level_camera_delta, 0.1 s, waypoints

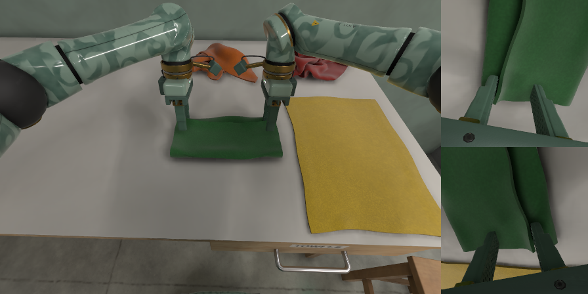R 127 392 365, -1 96 -27, 2 27 96, 41. L -97 392 368, -1 97 -26, -2 -26 -96, 41. Base. Head 0 54. Camera 1227, 0 81 58, 100 0 0

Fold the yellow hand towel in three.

R501493516508500500500 L501493516508500500500 B500500500 E500501
